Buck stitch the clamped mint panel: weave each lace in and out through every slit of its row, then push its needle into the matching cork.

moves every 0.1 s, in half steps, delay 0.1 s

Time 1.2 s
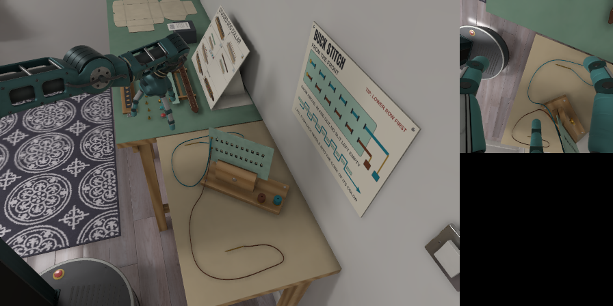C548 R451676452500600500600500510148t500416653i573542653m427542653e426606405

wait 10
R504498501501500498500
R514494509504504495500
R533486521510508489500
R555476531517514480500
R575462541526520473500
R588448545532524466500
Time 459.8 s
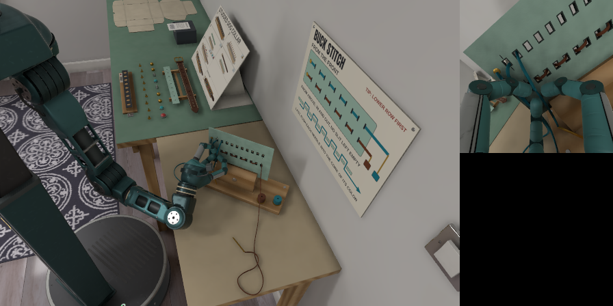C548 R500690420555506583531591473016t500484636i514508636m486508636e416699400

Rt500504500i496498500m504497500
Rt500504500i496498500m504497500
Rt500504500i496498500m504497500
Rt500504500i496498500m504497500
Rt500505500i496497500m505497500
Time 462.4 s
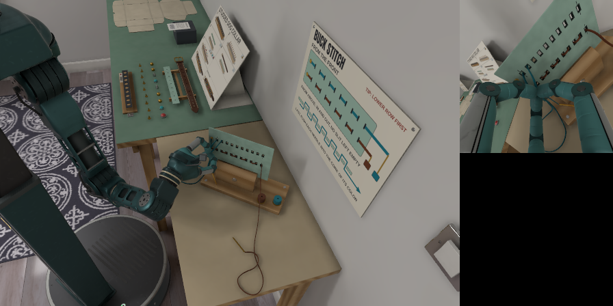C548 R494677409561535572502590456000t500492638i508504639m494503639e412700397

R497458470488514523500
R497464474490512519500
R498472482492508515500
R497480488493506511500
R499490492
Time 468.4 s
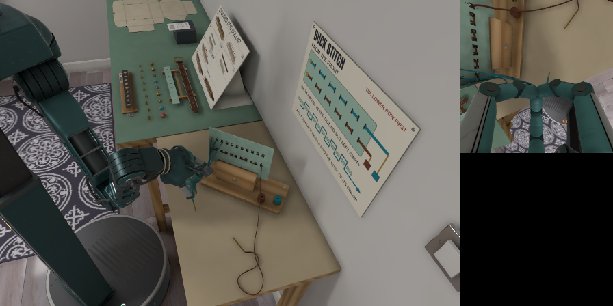C548 R485677379532592524430540441000t500493637i508504639m494503639e429687378

R520520500498502504500
R534512500495504508500
R546512501493506509500
R550514501493506509500
R550516501493506509500
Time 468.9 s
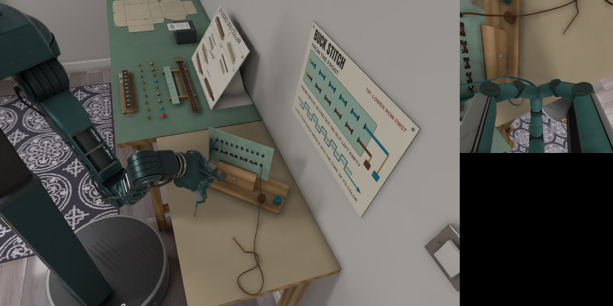C548 R493682378527594520426533442000t500493637i508504639m494503639e432686381

R550518499493506509500
R548522499493506509500
R546524501493506507500
R544528501493506507500
R544528501493506509500
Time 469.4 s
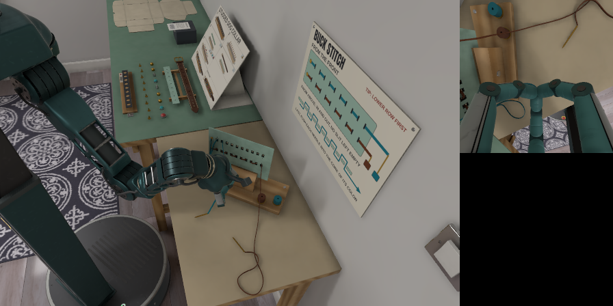C548 R505688378519597513420523444000t500493637i508504639m494503639e440682384

R544530501493504509500
R542534500495504508500
R538536498495506508500
R536538500493506509500
R534540502493506509500
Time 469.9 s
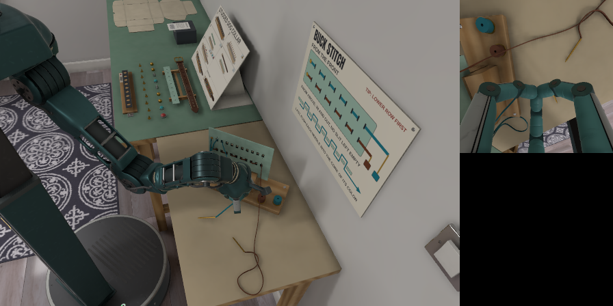C548 R516697378510599507416513447000t500493637i508504639m494503639e445679387

R532542501493506507500
R528546501493506507500
R524544499493504507500
R520536500495504508500
R516528500497504506500
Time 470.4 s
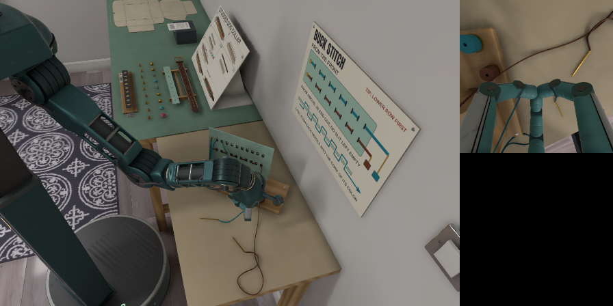C548 R524708378502600501413502450000t500493637i508504639m494503639e450676391

R508516501498502502500
R502504500
hold
hold
hold
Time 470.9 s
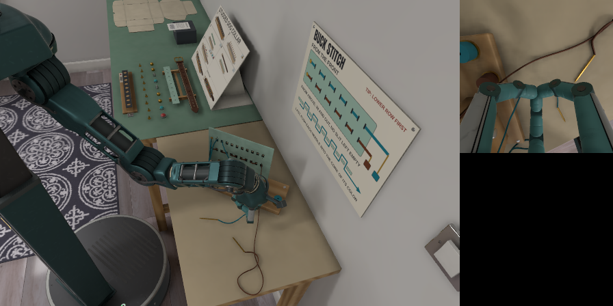C548 R525711378500600500413500451000t500493637i508505639m494503639e451675391

hold
Rm507496494
Rt500502497i495497495m503498495
Rt500496499i502501497m497502497
Rt500491500i506503498m492505498
Rt500491500i506504498m492505499
Ri505503500
Rt500499500
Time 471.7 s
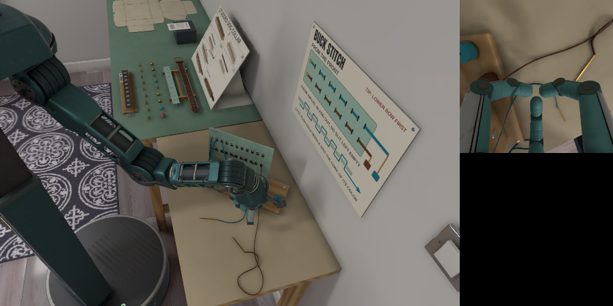C548 R525711378500600500413500451014t500484636i513507636m487507636e451675391

hold
hold
hold
R500498500
R500488500
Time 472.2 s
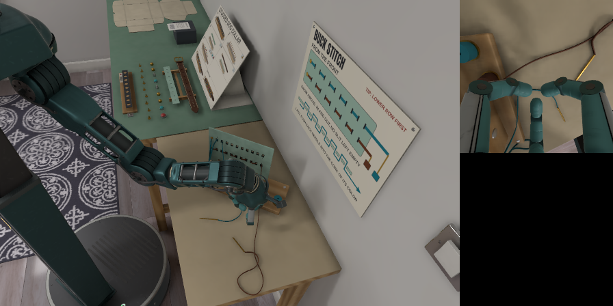C548 R525711378500600500413500451016t500484637i514508636m486508636e451675391

R500478500
R500476500
R500480500
R500488500
hold
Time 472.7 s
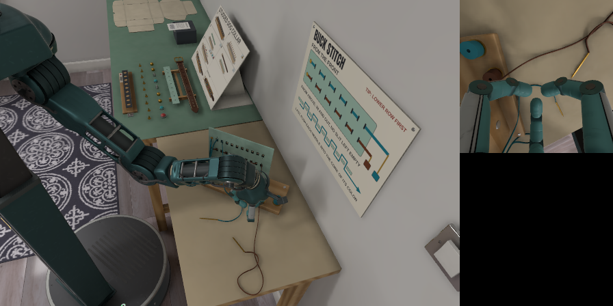C548 R526706378500600500413500451016t500484637i514508636m486508636e452673391

hold
R484504502
R468510503500502500500
R447516504
R435518505500504500500
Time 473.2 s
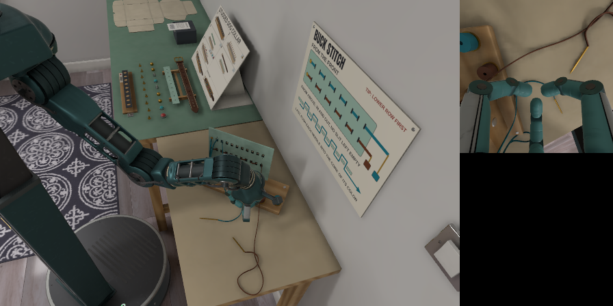C548 R521708378501600500412500452016t500484637i514508636m486508636e450676391

R421522506
R417524505500504502500
R423522506500504502500
R435518505500504502500
R453514503
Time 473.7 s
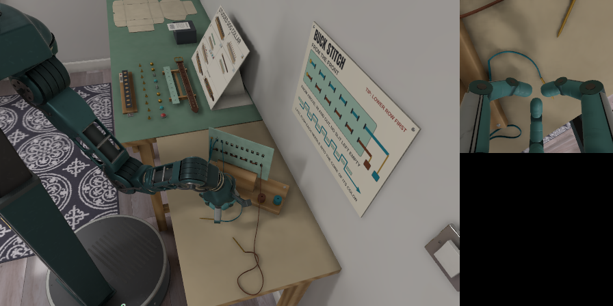C548 R501713380501600500411501455016t500484637i514508636m486508636e435690395

R470510503502502502500
R486504501
hold
R500500500500500500500
hold
R500502500
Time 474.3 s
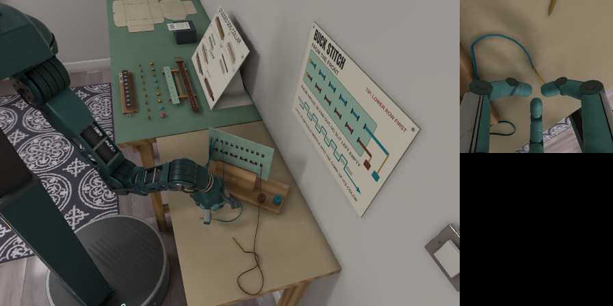C548 R495715380500600500410500456016t500484637i514508636m486508636e429693396

R504512496
R507524493
R507528491
R505526492
R502522496
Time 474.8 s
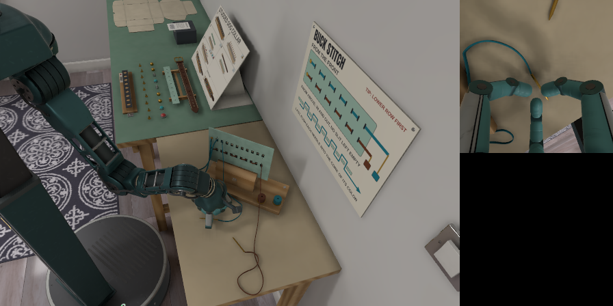C548 R497720379500600500410500456016t500484637i514508636m486508636e429694396

R504518500
R508512501
R512506499
R512504499
R508504499
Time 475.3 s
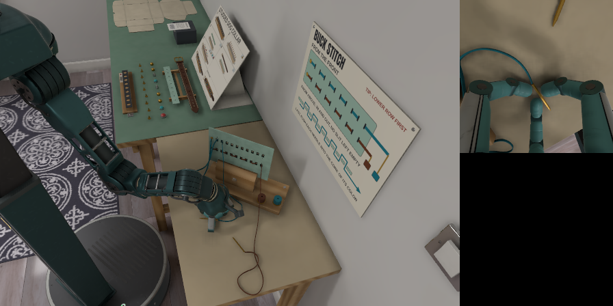C548 R499723378500600500410500456016t500484636i514508636m486508636e428694396

R504504498t500499500
Rm500500501
R502504500
Rt500499501
Rt500502501i498499501m502499501
Rt500504501i496498501m504498501
Rt500504500
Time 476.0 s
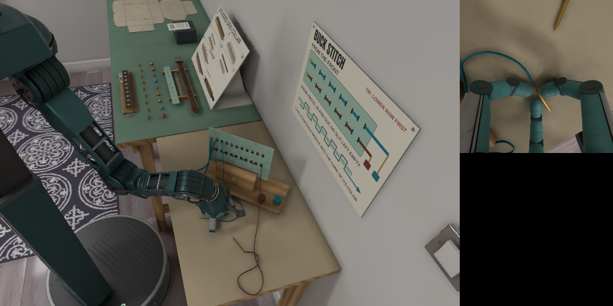C548 R499723378500600500410500456014t500485636i513508636m487508636e429693396

Rt500504500i496498500m504498500
Rt500504500i496498500m504498500
Rt500504500i496498500m504498500
Rt500504500i500500501m504498500
Rt500505500m505497500
